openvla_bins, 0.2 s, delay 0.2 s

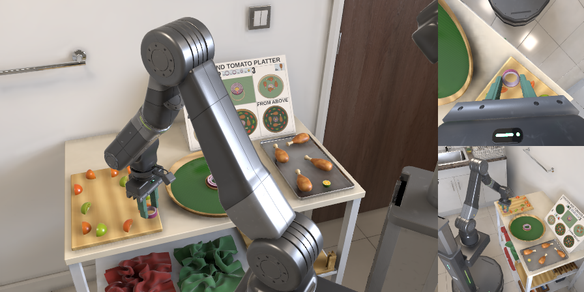R -195 176 1175, 1 83 56, -49 49 -72, 38. Base. Camera 866, -1 -83 -56

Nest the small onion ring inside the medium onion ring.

157 111 151 129 128 128 82 128 128 128
